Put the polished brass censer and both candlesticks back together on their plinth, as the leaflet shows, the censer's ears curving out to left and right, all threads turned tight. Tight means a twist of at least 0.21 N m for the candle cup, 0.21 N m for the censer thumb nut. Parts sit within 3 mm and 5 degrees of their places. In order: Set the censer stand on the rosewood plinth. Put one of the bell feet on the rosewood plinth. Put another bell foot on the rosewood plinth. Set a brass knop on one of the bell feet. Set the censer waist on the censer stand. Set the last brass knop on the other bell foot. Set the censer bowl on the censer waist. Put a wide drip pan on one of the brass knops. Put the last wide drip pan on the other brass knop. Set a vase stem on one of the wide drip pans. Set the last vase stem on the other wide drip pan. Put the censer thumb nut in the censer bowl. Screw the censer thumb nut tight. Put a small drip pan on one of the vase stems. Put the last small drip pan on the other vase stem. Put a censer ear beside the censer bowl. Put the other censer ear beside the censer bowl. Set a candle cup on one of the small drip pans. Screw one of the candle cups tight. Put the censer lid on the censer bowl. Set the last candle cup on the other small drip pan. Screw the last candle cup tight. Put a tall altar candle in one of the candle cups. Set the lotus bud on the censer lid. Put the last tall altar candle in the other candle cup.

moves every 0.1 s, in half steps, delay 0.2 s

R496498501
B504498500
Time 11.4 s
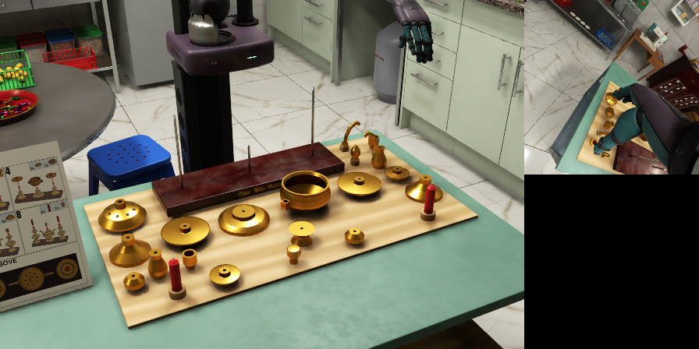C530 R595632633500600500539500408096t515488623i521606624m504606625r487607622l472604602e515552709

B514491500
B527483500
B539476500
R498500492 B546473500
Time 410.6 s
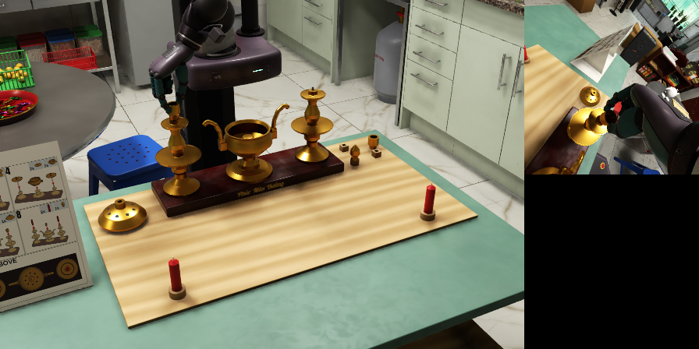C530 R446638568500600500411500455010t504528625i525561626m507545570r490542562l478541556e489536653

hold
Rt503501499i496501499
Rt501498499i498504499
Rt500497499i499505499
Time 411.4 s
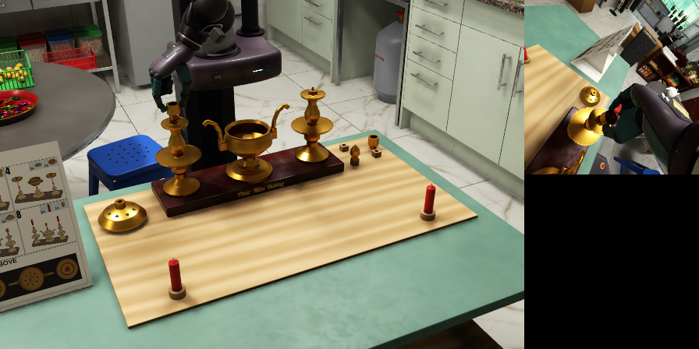C530 R446638568500600500411500455020t512523624i517569625m507545570r490542562l478541556e489536653

Rt493509500i508491500
Rt503512500i499489499
Rt511515499i492485497
Rt512515498i491485495
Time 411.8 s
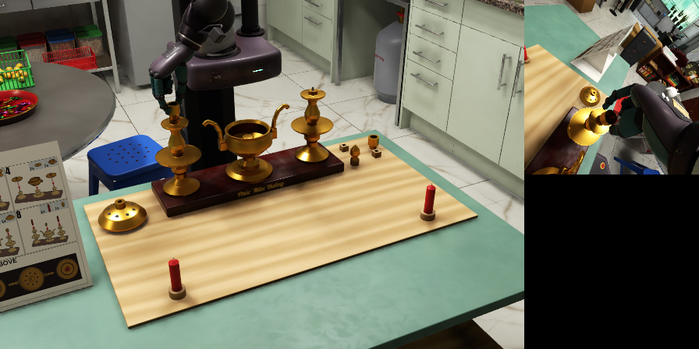C530 R446638568500600500411500455007t497531624i532561626m507545570r490542562l478541556e489536653

Rt513510499i493489496
Rt514509499
Rt515510498i494490495
Rt515511497i493489495
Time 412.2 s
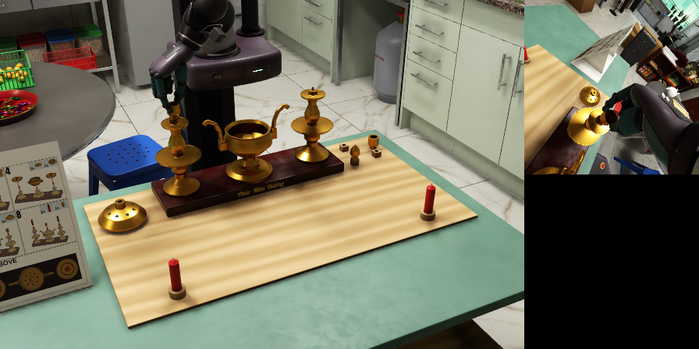C530 R446638568500600500411500455004t499533624i528558626m507545570r490542562l478541556e489536653

Rt514513496i492489494
Rt514514496i493488495
Rt512516495i494486495
Rt511517495i497485495
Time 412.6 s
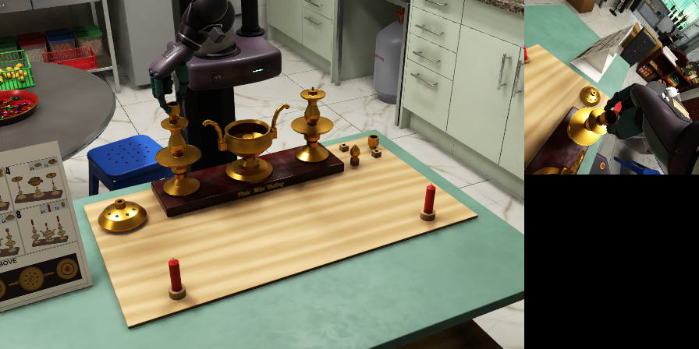C530 R446638568500600500411500455012t507527625i522563626m507545570r490542562l478541556e489536653

hold
Rt501499499i498502500
Rt499496499i499505500
Rt497497499i501505500
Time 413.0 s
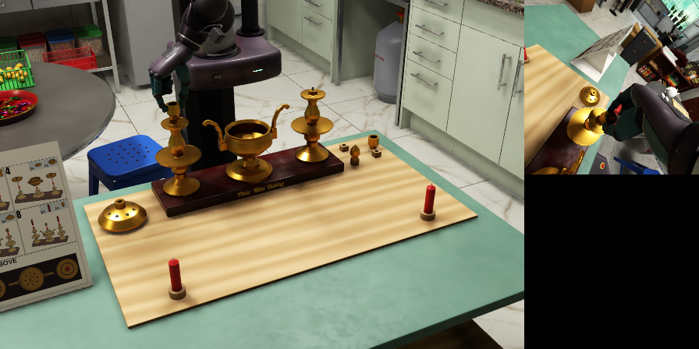C530 R446638568500600500411500455014t514526625i516564626m507545570r490542562l478541556e489536653

Rt492499500i507502500
Rt487503500i513497500
Rt485507500i515493500
Rt490509500i511491500
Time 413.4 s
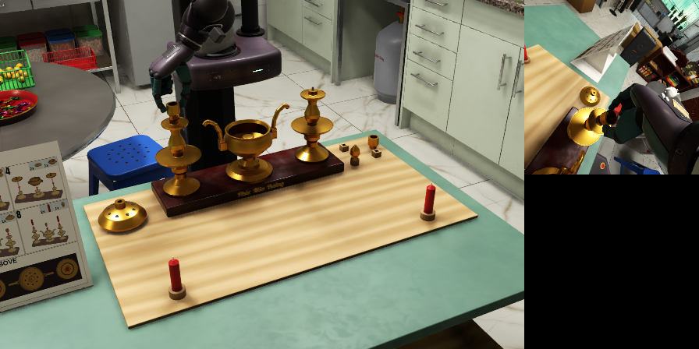C530 R446638568500600500411500455020t509523624i519569626m507545570r490542562l478541556e489536653

Rt499511500i502490499
Rt508514499i494486496
Rt512515498i491485495
Rt513510499i493489496
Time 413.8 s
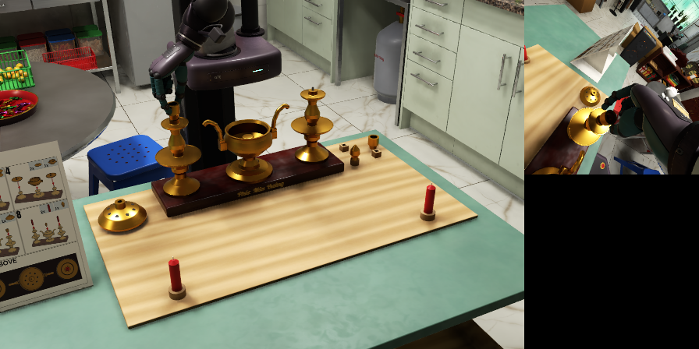C530 R446638568500600500411500455005t498532624i531559626m507545570r490542562l478541556e489536653

Rt514509499
Ri494489496
Rt514511497i493489495
Rt514513497i493489495
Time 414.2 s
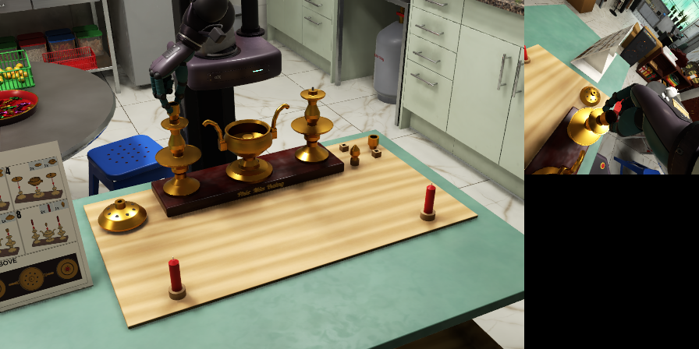C530 R446638568500600500411500455006t501530624i528559626m507545570r490542562l478541556e489536653

Rt514514496i493488495
Rt513515496i494487495
Rt512516495i495486495
hold
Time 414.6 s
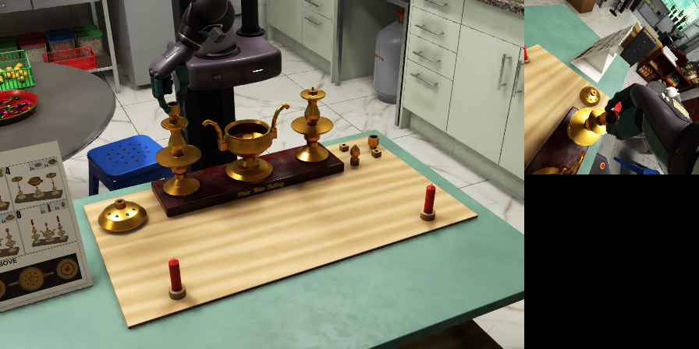C530 R446638568500600500411500455012t508527625i521563626m507545570r490542562l478541556e489536653

Rt502500499i497501500
Rt500497499i499504500
Rt499497499i500505499
Rt495498500i505503500
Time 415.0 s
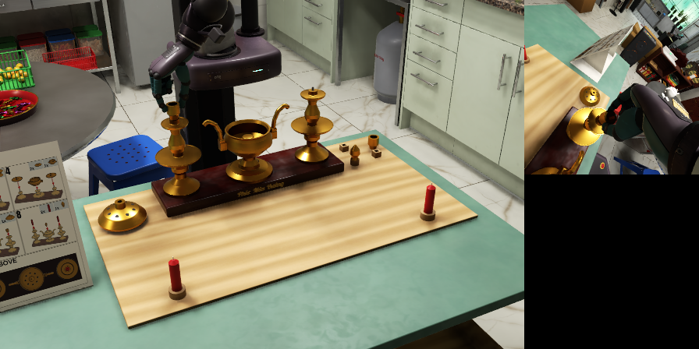C530 R446638568500600500411500455016t514525625i515565626m507545570r490542562l478541556e489536653

Rt489502500i511499500
Rt485506500i515494500
Rt486509500i513492500
Rt494510500i505491499
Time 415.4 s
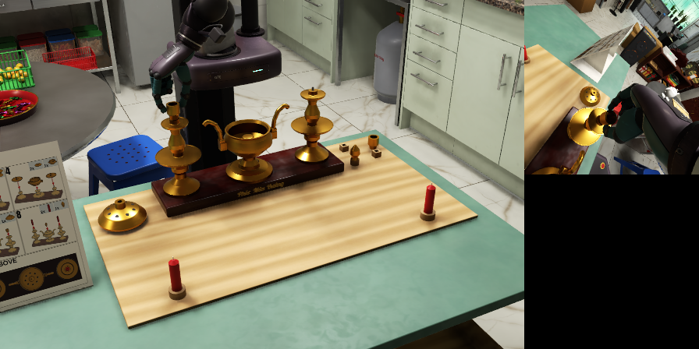C530 R446638568500600500411500455018t507523624i523568626m507545570r490542562l478541556e489536653

Rt505512500i497488498
Rt512515499i492485496
Rt515510499
Ri493489496
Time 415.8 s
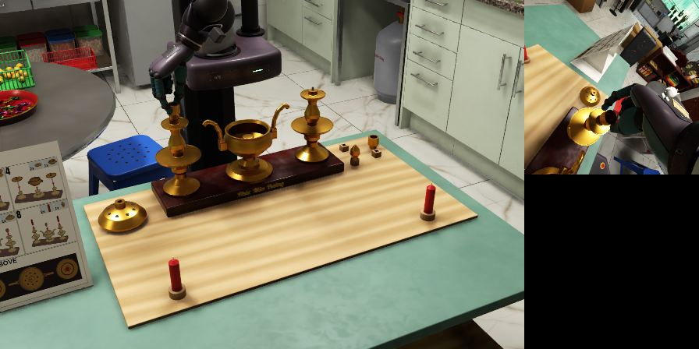C530 R446638568500600500411500455004t498532624i530558625m507545570r490542562l478541556e489536653

Ri493490496
Rt513511497i492489495
Rt514512497i493489495
Rt514513496i493488495
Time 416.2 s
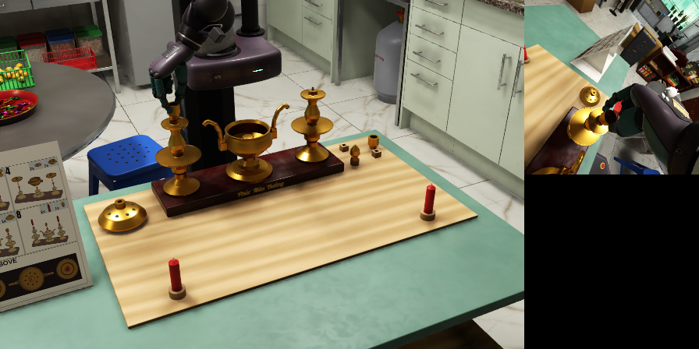C530 R446638568500600500411500455007t502530625i527559626m507545570r490542562l478541556e489536653

Rt513515496i494487495
Rt512516495i495486495
Rt510517495i497486495
Rt503501499i496501500
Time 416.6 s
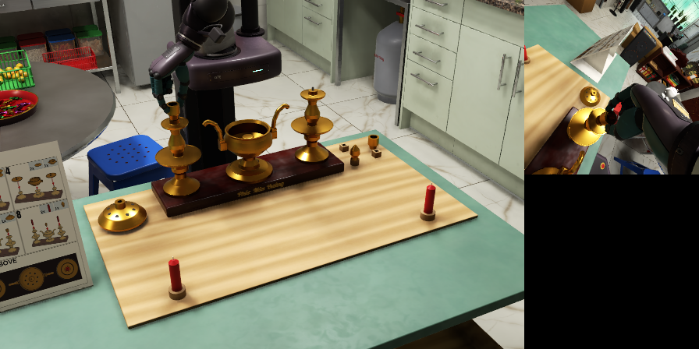C530 R446638568500600500411500455013t510526625i519563626m507545570r490542562l478541556e489536653

Rt501498499i498503499
Rt500496499i500505499
Rt498498500i503503500
R498500502t492500500i509501500
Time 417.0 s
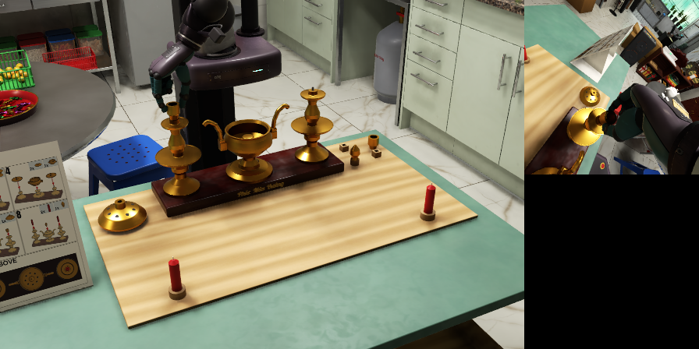C530 R446638568500600500411500455017t514524624i515567626m507545570r490542562l478541556e489536653

Rt486505500i514496500
Rt484508500i514492500
Rt490509500i508491500
Rt501511500i500489499
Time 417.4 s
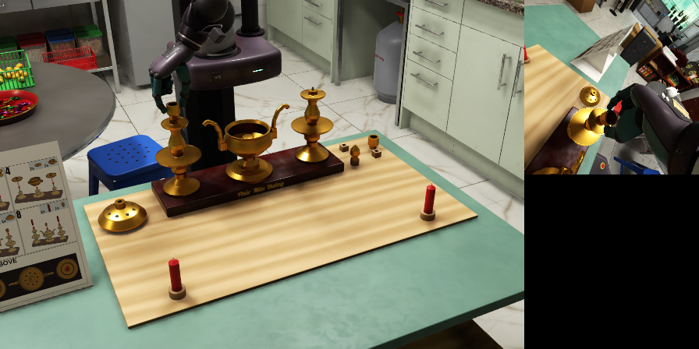C530 R446638568500600500411500455017t504524624i526567626m507545570r490542562l478541556e489536653

Rt510514499i493486497
Rt513515498i492485495
Rt513510499i493489496
Rt514509499i494490496
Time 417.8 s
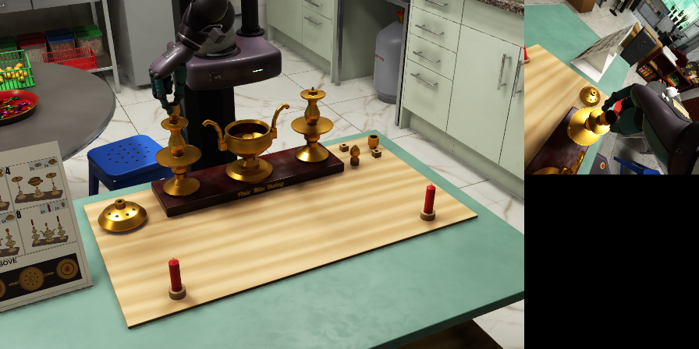C530 R446638568500600500411500455004t499533624i529558626m507545570r490542562l478541556e489536653

Rt514510498i493490495
Rt514511497i493489495
Rt515512497i493489495
Rt514514496i493488495
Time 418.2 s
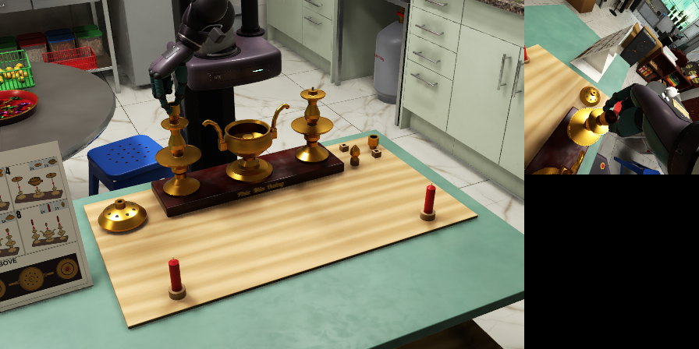C530 R446638568500600500411500455008t502530624i527560626m507545570r490542562l478541556e489536653

Rt513515496i494487495
Rt512517495
hold
Rt502500499i498502500
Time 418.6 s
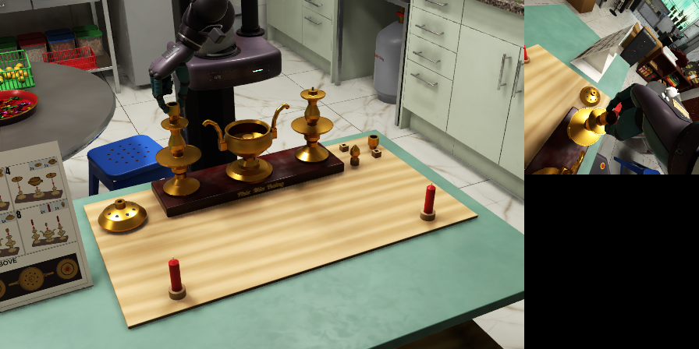C530 R446638568500600500411500455014t509526625i519564626m507545570r490542562l478541556e489536653

Rt500497499i499505500
Rt498497499i500505500
Rt494499500i505502500
Rt488502500i512498500
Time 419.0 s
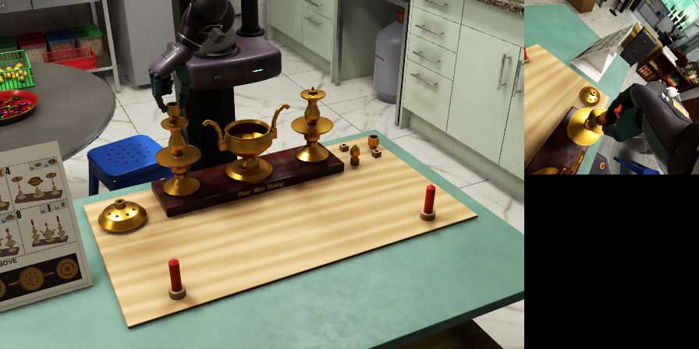C530 R446638568500600500411500455018t514524624i515567626m507545570r490542562l478541556e489536653

Rt485507500i515493500
Rt488509500i512491500
Rt497510500i504490499
Rt506513499i495487497
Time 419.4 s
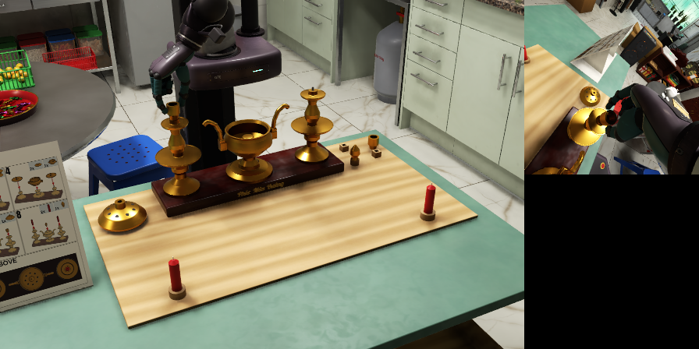C530 R446638568500600500411500455014t500526624i529565626m507545570r490542562l478541556e489536653

Rt512515498i491485495
Rt514510499i493489496
Ri494490496
Rt514510499i494490496
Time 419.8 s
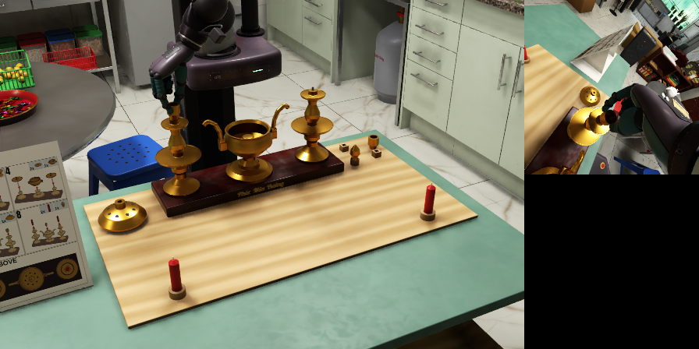C530 R446638568500600500411500455004t499533624i529558626m507545570r490542562l478541556e489536653

Rt514511498i493489496
Rt514512497i493489495
Rt514513496i493488495
Rt514515495i494487494
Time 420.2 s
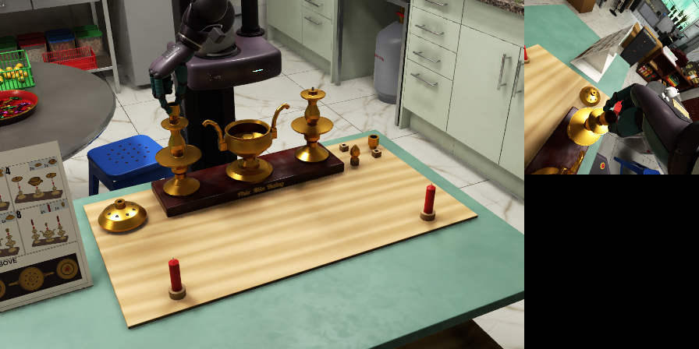C530 R446638568500600500411500455009t503529625i526560626m507545570r490542562l478541556e489536653

Ri495486495
Rt511517495
Rt503501499i496501500
Rt501498499i498504499
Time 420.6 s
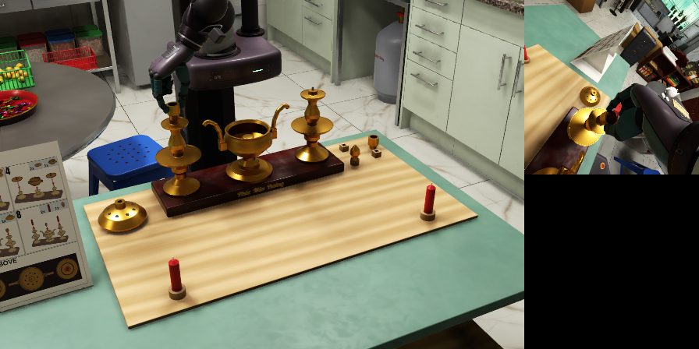C530 R446638568500600500411500455014t512526625i518564626m507545570r490542562l478541556e489536653

Rt499496499i499505499
Rt495498500i503503500
Rt489501500i509500500
Rt485505500i514495500
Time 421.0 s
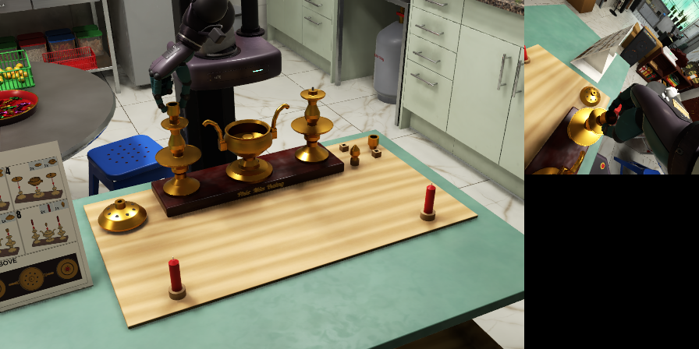C530 R446638568500600500411500455019t514523624i515568625m507545570r490542562l478541556e489536653

Rt486508500i514492500
Rt493509500i507491500
Rt503512500i499489499
Rt511515499i493485496
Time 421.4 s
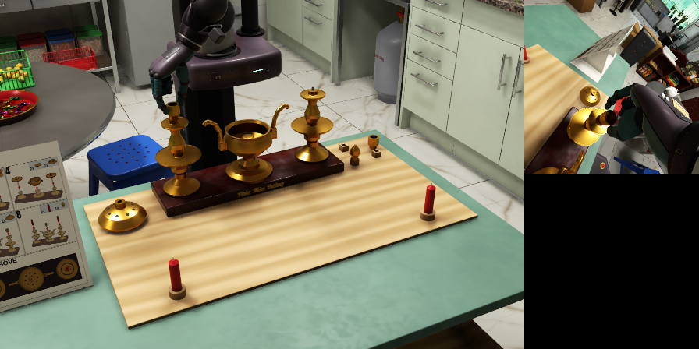C530 R446638568500600500411500455012t498527624i531563626m507545570r490542562l478541556e489536653

Rt512515498i492486495
Rt513510499i493490496
Rt513509499
Rt514510498i493490495
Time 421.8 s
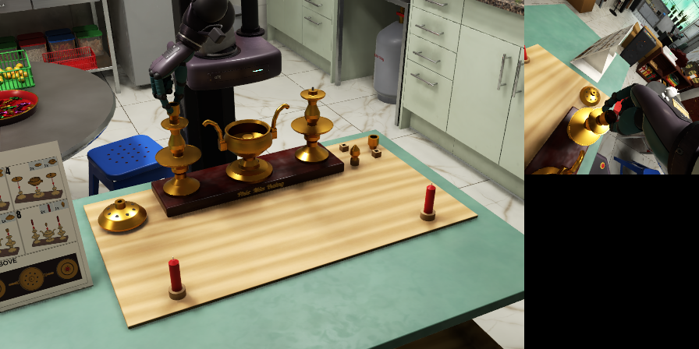C530 R446638568500600500411500455004t499533624i529558626m507545570r490542562l478541556e489536653

Rt514511497
Rt514512496i493489495
Rt514514496i494488495
Rt514515495i495487495
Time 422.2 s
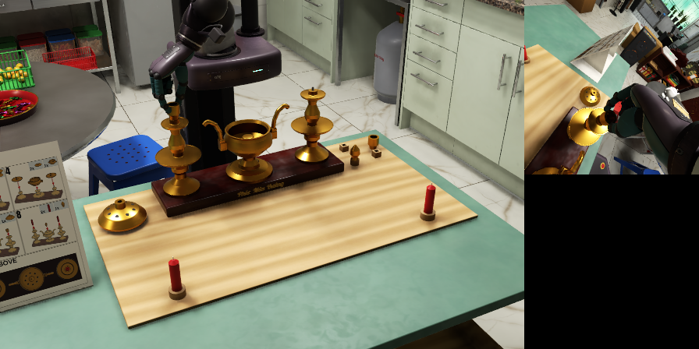C530 R446638568500600500411500455009t504529624i524561626m507545570r490542562l478541556e489536653

Ri497486495
Rt510517495
Rt503499500i498503500
Rt501496500i498505500
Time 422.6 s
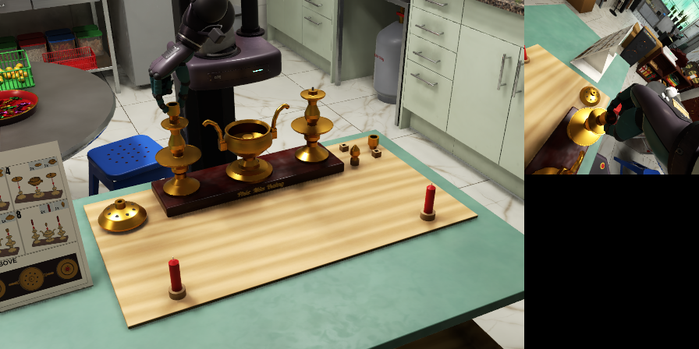C530 R446638568500600500411500455014t512526624i517564626m507545570r490542562l478541556e489536653

Rt499496500i501504500
Rt493499500i507501500
Rt487503500i513497500
Rt484508500i514493500
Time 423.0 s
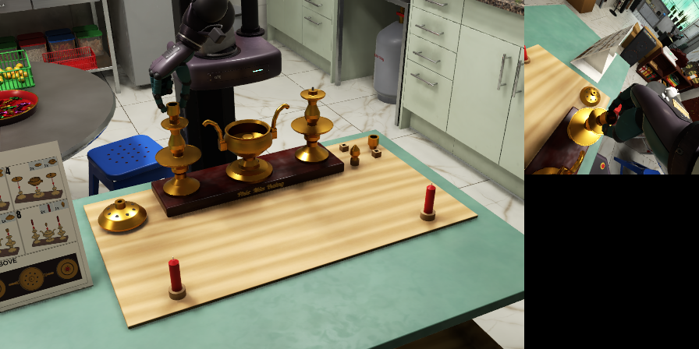C530 R446638568500600500411500455019t513522624i516569626m507545570r490542562l478541556e489536653

Rt489509500i510492500
Rt499511499i502490499
Rt508514499i494487497
Rt512515498i491485495
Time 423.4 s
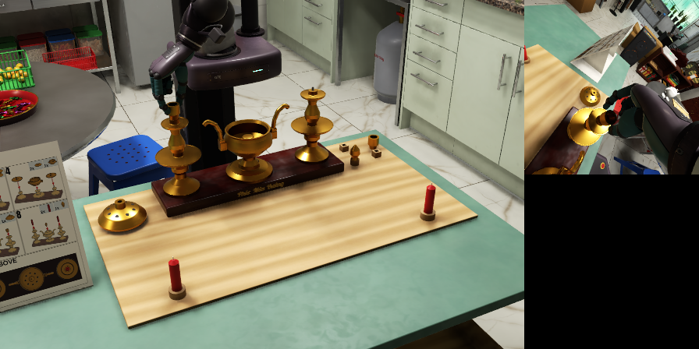C530 R446638568500600500411500455009t497529625i532562626m507545570r490542562l478541556e489536653

Rt514510499i494489496
Ri495490496
Rt514509498i494490496
Rt514511497i493490495
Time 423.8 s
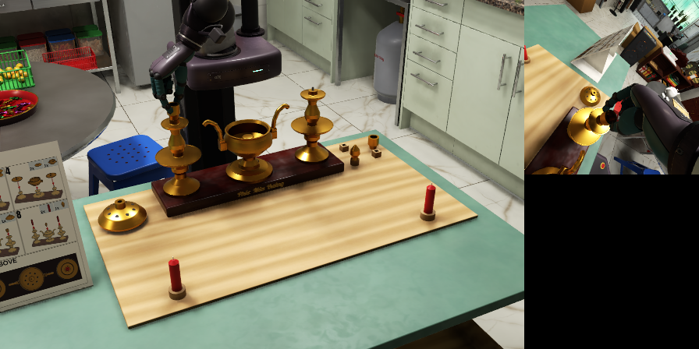C530 R446638568500600500411500455004t500532624i528558626m507545570r490542562l478541556e489536653

Rt514512497i493489495
Rt514513496i494488495
Rt513515495i494487495
Rt513516495i495486495
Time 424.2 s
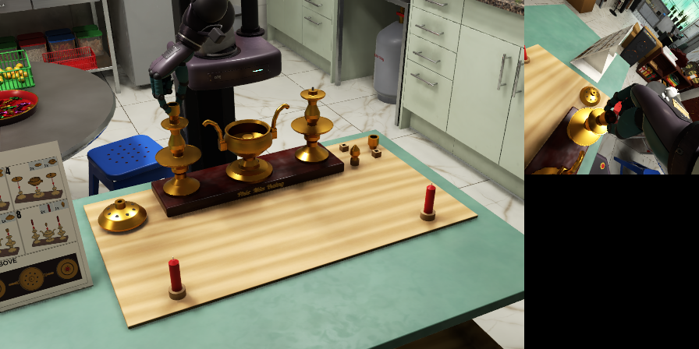C530 R446638568500600500411500455010t505528624i524562626m507545570r490542562l478541556e489536653

Ri497486495
Rt504500500i497502500
Rt502497499i499505500
Rt501496499i500505500
